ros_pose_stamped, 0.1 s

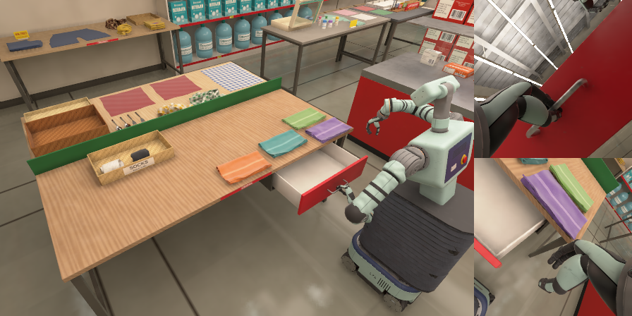R 444 -116 831, -34 0 -94, 94 0 -34, 30, tips 12 18 104, 18 61 105, 3 61 105. L 367 238 634, 93 -3 -36, -36 1 -93, 0, tips 13 -38 103, 18 -43 106, 4 -36 102. Base. Camera -214 1388 1814, 62 -45 -64, -59 -81 0
right_pose: {position: {x: 0.4437, y: -0.1162, z: 0.8307}, orientation: {x: -0.695, y: -0.698, z: 0.123, w: 0.122}}
right_gripper: {position: 0.0299}
right_thumb: {thumb_x: 0.0125, thumb_y: 0.0182, thumb_z: 0.1043}
right_index: {index_x: 0.0179, index_y: 0.0606, index_z: 0.1052}
right_middle: {middle_x: 0.0034, middle_y: 0.0607, middle_z: 0.1051}
left_pose: {position: {x: 0.3671, y: 0.2377, z: 0.6342}, orientation: {x: -0.573, y: 0.593, z: -0.407, w: 0.392}}
left_gripper: {position: 0.0000}
left_thumb: {thumb_x: 0.0130, thumb_y: -0.0381, thumb_z: 0.1026}
left_index: {index_x: 0.0180, index_y: -0.0430, index_z: 0.1057}
left_middle: {middle_x: 0.0040, middle_y: -0.0359, middle_z: 0.1023}
base: {forward: 0.0000, left: 0.0000, turn_left: 0.000}

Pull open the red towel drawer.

right_pose: {position: {x: 0.4436, y: -0.1162, z: 0.8308}, orientation: {x: -0.695, y: -0.698, z: 0.123, w: 0.122}}
right_gripper: {position: 0.0296}
right_thumb: {thumb_x: 0.0126, thumb_y: 0.0181, thumb_z: 0.1043}
right_index: {index_x: 0.0179, index_y: 0.0607, index_z: 0.1052}
right_middle: {middle_x: 0.0034, middle_y: 0.0608, middle_z: 0.1051}
left_pose: {position: {x: 0.3608, y: 0.2380, z: 0.6347}, orientation: {x: -0.568, y: 0.598, z: -0.410, w: 0.388}}
left_thumb: {thumb_x: 0.0168, thumb_y: -0.0626, thumb_z: 0.0880}
left_index: {index_x: 0.0149, index_y: -0.0214, index_z: 0.0939}
left_middle: {middle_x: 0.0043, middle_y: -0.0311, middle_z: 0.0991}
base: {forward: 0.0001, left: 0.0000, turn_left: 0.000}
